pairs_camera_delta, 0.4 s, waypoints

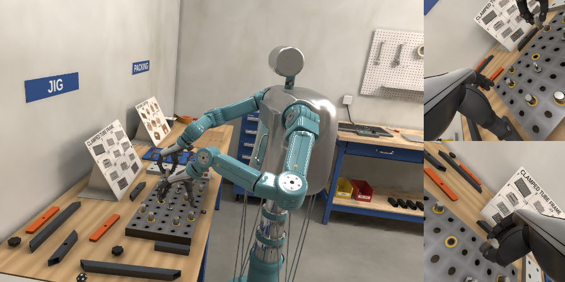R -197 133 1413, -9 95 31, -99 -12 9, 17, tips 16 30 124, 24 62 125, 7 62 125. L -125 214 1149, -10 95 30, 95 18 -25, 96, tips 15 12 123, 21 -106 124, 4 -106 125. Base. Camera 733, 10 -95 -30

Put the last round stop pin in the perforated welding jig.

R: position x=-14 y=+46 z=-49 rotation rx=-0.3 ry=-0.3 rz=+0.3 grip=-15 thumb thumb_x=+1 thumb_y=+11 thumb_z=-3 index index_x=-1 index_y=-5 index_z=-2 middle middle_x=+0 middle_y=-6 middle_z=-2 | L: position x=+0 y=+1 z=+0 rotation rx=+0.1 ry=+0.0 rz=+0.0
